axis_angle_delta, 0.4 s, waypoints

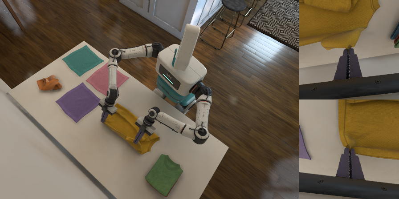R 646 -116 851, 49 10 -87, -19 98 0, 3. L 569 174 917, 64 13 -76, -18 98 2, 3. Base. Camera 788 414 2128, -36 -31 -88, -76 64 9

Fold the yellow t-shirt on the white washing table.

right position: -2.1 -0.6 0.2; rotation: 0.18 -0.98 -0.01 6.8; gripper: 0.3
left position: -5.1 -1.0 -1.9; rotation: 0.07 -0.83 0.55 4.1; gripper: 0.2
base: 0.0 0.0 0.0
